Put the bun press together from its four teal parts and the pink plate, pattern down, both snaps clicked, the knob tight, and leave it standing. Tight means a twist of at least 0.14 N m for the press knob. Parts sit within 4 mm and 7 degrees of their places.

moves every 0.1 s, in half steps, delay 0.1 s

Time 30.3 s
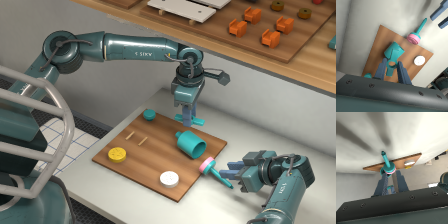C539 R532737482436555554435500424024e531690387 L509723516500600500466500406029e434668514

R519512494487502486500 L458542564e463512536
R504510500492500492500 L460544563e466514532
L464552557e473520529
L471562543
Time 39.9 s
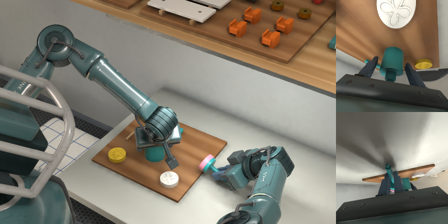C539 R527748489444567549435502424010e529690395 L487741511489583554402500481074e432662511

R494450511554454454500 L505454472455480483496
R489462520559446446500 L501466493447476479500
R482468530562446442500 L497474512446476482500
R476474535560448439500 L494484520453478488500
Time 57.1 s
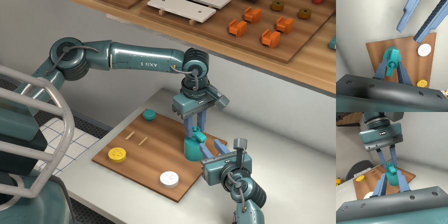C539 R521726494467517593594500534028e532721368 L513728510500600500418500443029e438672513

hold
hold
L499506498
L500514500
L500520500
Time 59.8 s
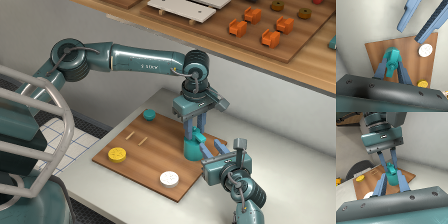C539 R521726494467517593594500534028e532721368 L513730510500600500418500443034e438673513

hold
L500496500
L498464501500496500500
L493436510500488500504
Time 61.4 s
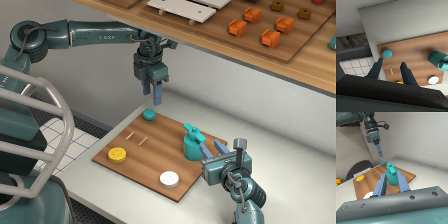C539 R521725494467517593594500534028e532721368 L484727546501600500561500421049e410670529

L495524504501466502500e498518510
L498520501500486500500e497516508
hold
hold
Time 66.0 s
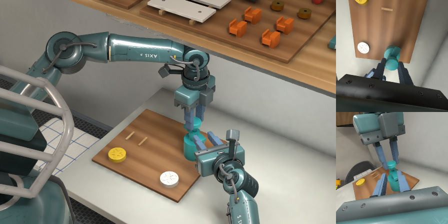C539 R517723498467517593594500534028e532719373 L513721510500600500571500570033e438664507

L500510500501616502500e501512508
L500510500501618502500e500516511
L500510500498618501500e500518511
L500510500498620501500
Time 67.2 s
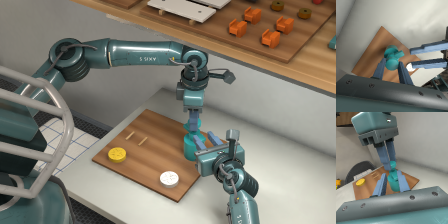C539 R517723499467517593594500534028e532719373 L513721510501600500477500403033e438673513

L500510500501620502500
L500510500500618500500
L500510500498618501500
L500510500499618503500
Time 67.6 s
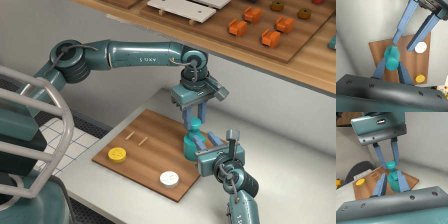C539 R517723498467517593594500534028e532719373 L513721510501600500411501454033e438675514

L500510500501618502500
L500510500501618502500
L500510500499618503500
L500510500499618503500e502504499
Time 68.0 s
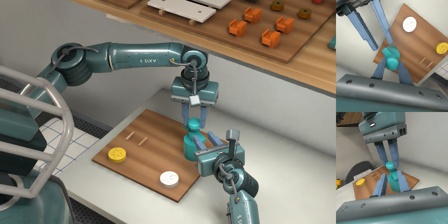C539 R517723498467517593594500534028e532719373 L513722510501600500404501527033e438677515

L500510500501618502500e503506501
L500510500501614502500e503510501
L500510500501594502500
R499502503 L500508500501564502500
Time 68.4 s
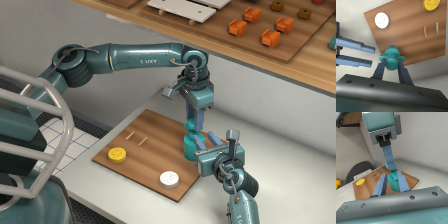C539 R517723498467517593594500534028e532719373 L513722510500600500465500594033e439678515

R496504515 L500496500501536502500
R491508528 L500480500
R486508539 L502466499
R484504542 L500464500
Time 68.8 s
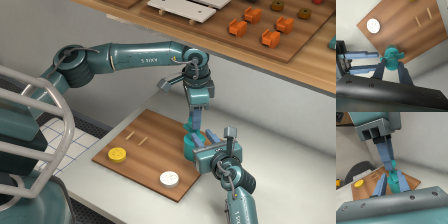C539 R516724503467517593594500534028e532719376 L513719510500600500487500599033e439678514

R484502544 L500472500
R486502539500500500493 L500484500
R491500528
R495500518500502500471 L500498500
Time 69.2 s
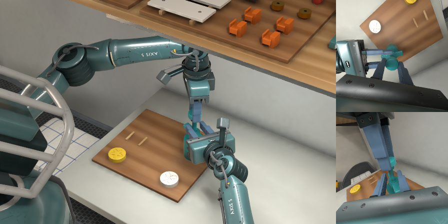C539 R513725511466517593594500534028e531719385 L513714510500600500487500599033e440676513

R497500508
R499500503
hold
hold
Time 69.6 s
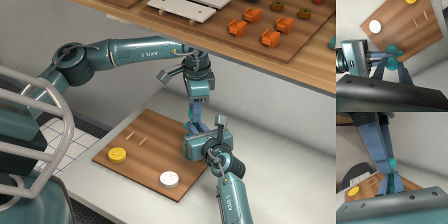C539 R512725513467517593594500533011e530719387 L513714510500600500487500599033e440676513

hold
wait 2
L500500500500496500510
L499500498500484500500
L499500498500448500500
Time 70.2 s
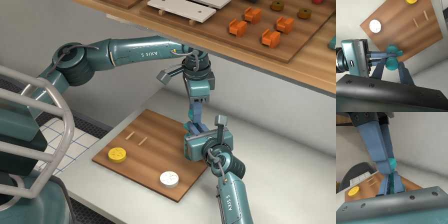C539 R512725513467517593594500533010e531719387 L513714510500600501484499599041e440676513

L500500500499412498500
L500500500499390498500
L500500500500382500500
L500500500500380500500
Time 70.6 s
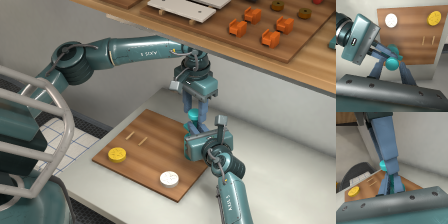C539 R512725513467517593594500533010e531719387 L513714509500600500435500576043e439675513

L500500500500380500500e496486495
L498500501500378500500
L500500500499380498500
L500500500499378498500
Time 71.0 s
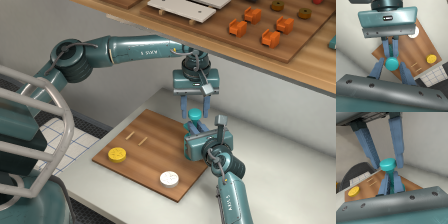C539 R512725513467517593594500533010e530718387 L513714509500600500401500485043e439673512

L500500500500378500500
L500500500500380500500
L500500500500380500500
L500498500500380500500
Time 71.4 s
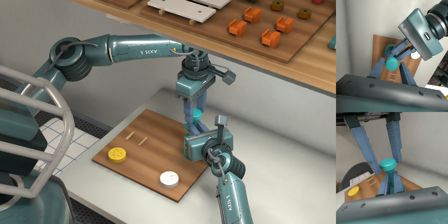C539 R512725513467517593594500533010e530718387 L513714509500600500449500414043e439671511

L500498500500378500500e497484493
L500500500502380499500
L500500500502380499500
L500500500500378500500
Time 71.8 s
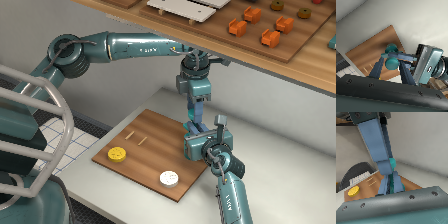C539 R512725513467517593594500533010e530718387 L513714509500600500536500407043e438668510

R500500500 L500500500500378500500
L500500500499380498500
L500500500500380500500e497484488
L498500501500378500500
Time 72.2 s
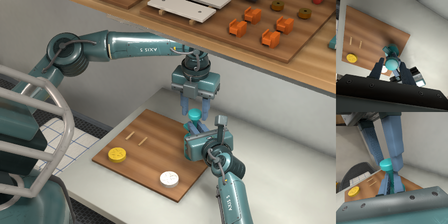C539 R512725513467517593594500533010e530718387 L513714509500600500595500470043e438666509

L500500500500378500500
L500500500500380500500
L500500500500388500460
L500500500500432500460
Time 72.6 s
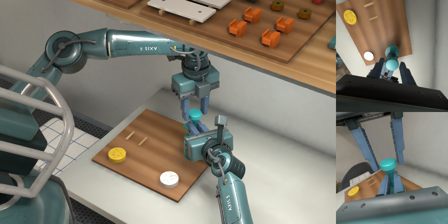C539 R512725513467517593594500533010e530719387 L513714509500600500584500555043e438663506

L500498500500488500460
L500500500500546500500
L500500500500588500500
L500500500500608500500
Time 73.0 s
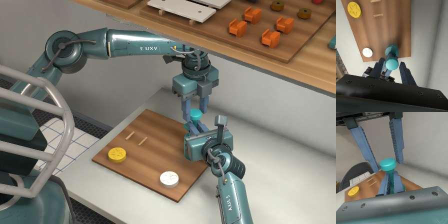C539 R512725513467517593594500533010e530718387 L513714509500600500586500551043e438663506

L500500500500616500461
L500502500500618500500e500508504
L500502500500618500500
L500500500500618500500
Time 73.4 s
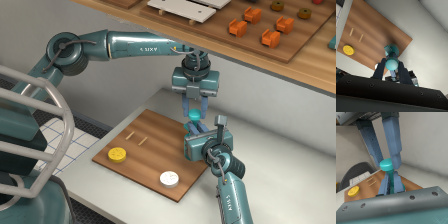C539 R512725513467517593594500533010e531718387 L513714509500600500598500479033e438666508

L500500500500618500500
L500500500500618500500
L500500500500620500500
L500502500498620501500
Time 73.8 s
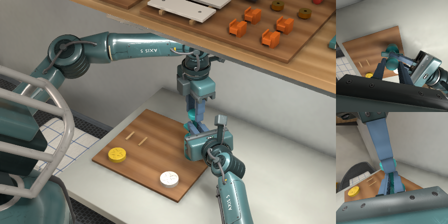C539 R512725513467517593594500533010e531718387 L513714510500600501536501407033e439668509

L500500500498618501500
L499500498497618499500
L499500498498620501500e498506505
L499500498498618501500
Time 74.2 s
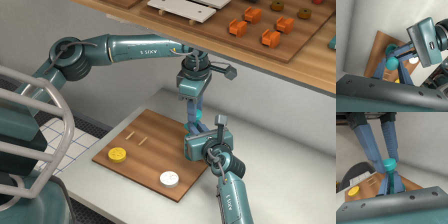C539 R512725513467518593594500533010e531718387 L513714510500600501461501408033e439671511

L500500500498618501500
L500502500499618503500
L500502500499620503500
L499500498499618503500
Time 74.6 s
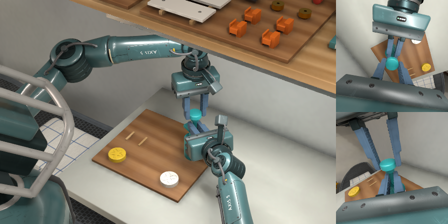C539 R512725513467517593594501533010e531718387 L513714510500600500402501482033e439673512

L499500498499618503500
L500502500501618502500e502504499
L500502500500618500500
L500500500500618500500
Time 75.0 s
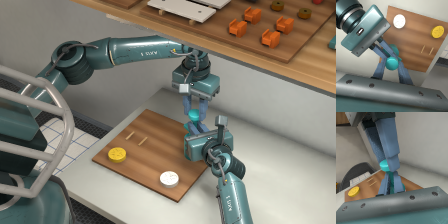C539 R512725513467517593594500533010e530719387 L513714510500600500423500564033e439675513

L500500500501612502510
L500500500501582502500
L499502498500546500500
L500500500500518500500
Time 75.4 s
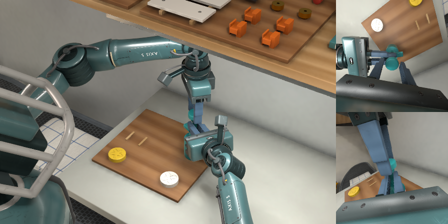C539 R512725513467517593594500533010e530719387 L513714510500600500479500598043e440676513

hold
L502500499500500500500
hold
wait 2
L500500500500450500500
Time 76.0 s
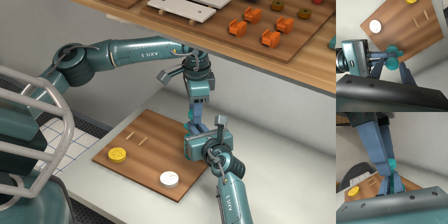C539 R512725513467517593594500533010e530719387 L513714509500600500487500599043e440676513

L498500501500400500500
L500498500500382500500
L500498500500380500500e498486495
L500500500500380500500
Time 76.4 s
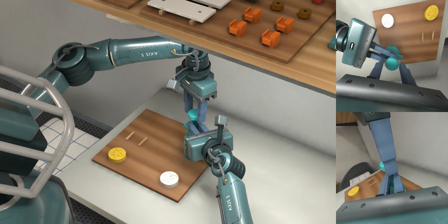C539 R512725513467517593594500533010e530719387 L513714510500600500435500576043e440676513

L498500501500378500500
L500500500499380498500
L500500500501380497500
L500500500500378500500
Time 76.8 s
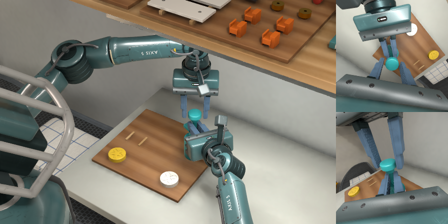C539 R512725513467517593594500533010e530719387 L513714509500600500400500497043e439673512

L500500500500378500500
L500500500500378500500e497484493
L500500500500380500500
L500498500500380500500
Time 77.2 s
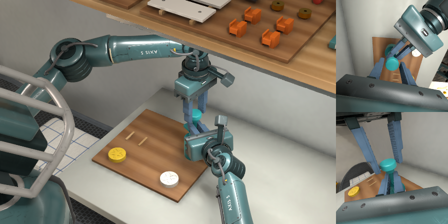C539 R512725513467517593594500533010e530719387 L513714510500600500432500427043e439671511

L500500500500378500500
L500500500500378500500
L500500500502380499500
L499500498502380499500
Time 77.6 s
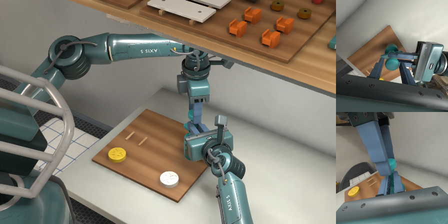C539 R512725513467517593594500533010e530719387 L513714510500600500515500401043e439669510

L499500498500380500500
L500500500500378500500e498484490
L499500503500378500500
L498498501500380500500
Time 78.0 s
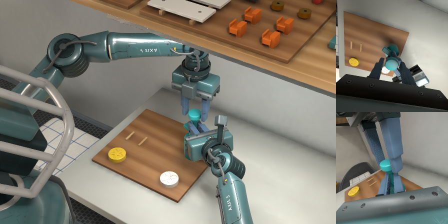C539 R512725513467517593594500533010e530718387 L513714509500600500592500460043e438666509

L500500500500380500500
L500500500500380500500
L500500500500388500460
L500500500500432500460
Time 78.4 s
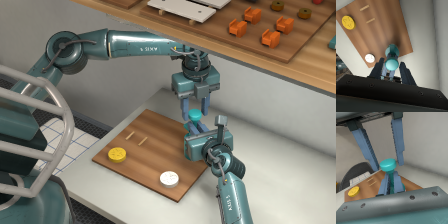C539 R512725513467517593594500533010e530719387 L513714509500600500593500536043e438664507

L500500500500488500462
L500500500500546500500
L500500500500590500500e499504503
L500500500500610500500
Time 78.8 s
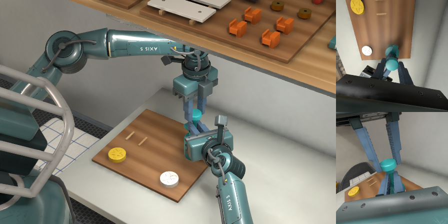C539 R512725513467517593594500533010e530718387 L513714509500600500581500559034e438664507

L499500498500616500500
L500500500500618500500
L500500500500618500500
L500500500498620501500
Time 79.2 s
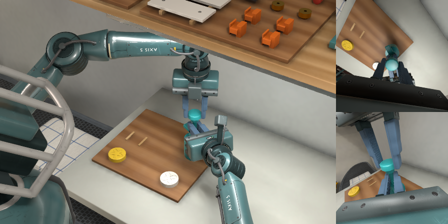C539 R512725513467517593594500533010e531718387 L513714510500600501598500480033e438666508

L500500500498618501500
L500500500498618501500
L499500498497618499500
L499500498497618499500
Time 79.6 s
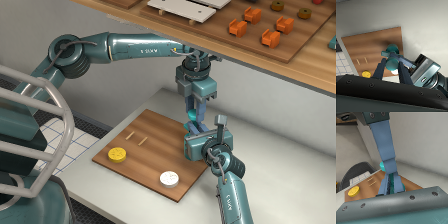C539 R512725513467518593594500533010e531718387 L513714510500600501546501411033e439669510

L499498498498620501500e499506503
L499500498498618501500
L499498498498618501500
L500500500498618501500
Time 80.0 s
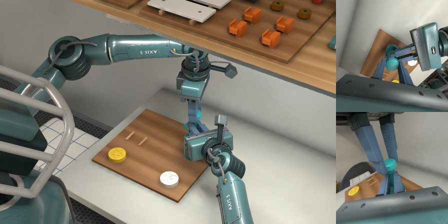C539 R512725513467518593594500533010e531718387 L513714510500600501471501404033e439670511

L500500500496618502500
L500500500499620503500
L499500498499618503500
L499500498499620503500
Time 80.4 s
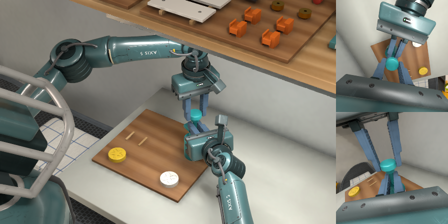C539 R512725513467517593594501533010e531718387 L513714510501600500404501471033e439673512

L497500499499620503500e502502499
L500500500499618503500
L500500500501618502500
L500500500501618502500
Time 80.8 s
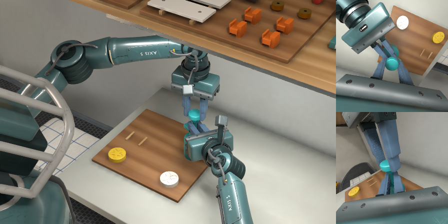C539 R512725513467517593594501533010e530719387 L513714509501600500411500546033e439674513

L500500500500612500510
L500500500500582500500
L500500500500544500500
L500500500501518502500
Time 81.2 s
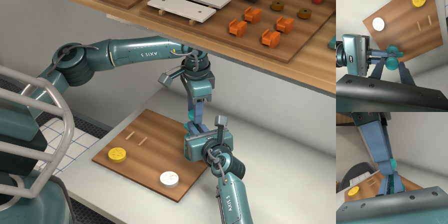C539 R512725513467517593594500533010e530719387 L513715510500600500478501598043e440676513

hold
hold
hold
hold
hold
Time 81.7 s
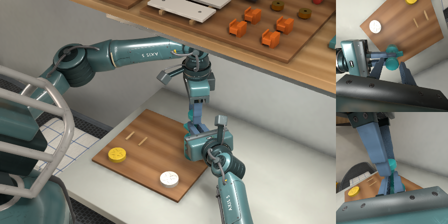C539 R512725513467517593594500533010e530719387 L513715510499600500486500599043e440676513

L500500500501452497500
L500500500501402497500
L500500500500382500500
L499500498498378501500e502488495
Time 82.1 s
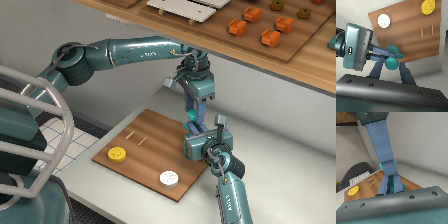C539 R512725513467517593594500533010e530719387 L513715510500600500444500583043e439676513

L499500498500380500500
L500498500500378500500
L500500500499378498500
L500500500499380498500
